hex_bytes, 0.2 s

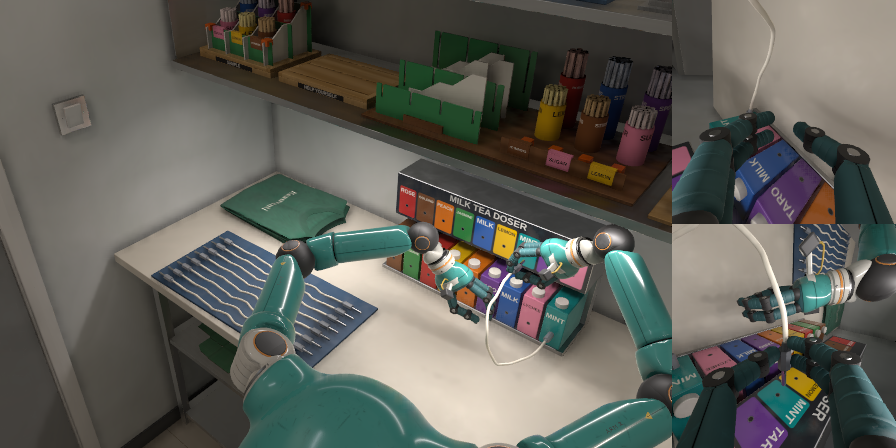R 398 819 1052, -54 67 51, -55 -74 39, 8, tips 0 -13 144, 12 11 146, -12 13 146. L 336 953 1057, 61 75 -27, -70 66 26, 20, tips 0 19 146, 12 -18 147, -12 -18 146. Base. Camera 1060, 0 55 83, 100 0 0

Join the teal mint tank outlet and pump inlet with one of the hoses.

7697EF954800800800FFF80080080080080080080080080086491966276976D6CCD75800800800800800800800800800800800800
